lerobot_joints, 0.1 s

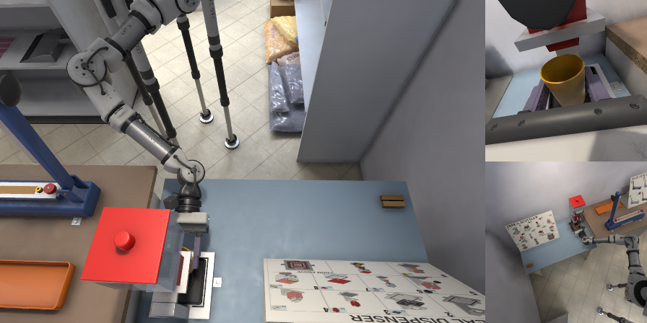R joints 78 84 -117 94 -10 -57 -67, 825 -414 818, 75 -63 -21, -64 -76 0, 54. Torso joints 600. Base. Camera 1046 -357 1525, -43 28 -86, 61 79 -5
{"j1.pos": 78.4, "j2.pos": 84.4, "j3.pos": -116.7, "j4.pos": 93.8, "j5.pos": -10.2, "j6.pos": -56.7, "j7.pos": -66.7, "grip.pos": 49, "t1.pos": 600.2, "forward.pos": 0.0, "left.pos": 0.0, "turn_left.pos": 0.0}

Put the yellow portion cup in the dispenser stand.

{"j1.pos": 76.2, "j2.pos": 83.6, "j3.pos": -116.2, "j4.pos": 87.0, "j5.pos": -10.0, "j6.pos": -52.1, "j7.pos": -66.1, "grip.pos": 44, "t1.pos": 600.1, "forward.pos": 0.1, "left.pos": 0.0, "turn_left.pos": 0.0}
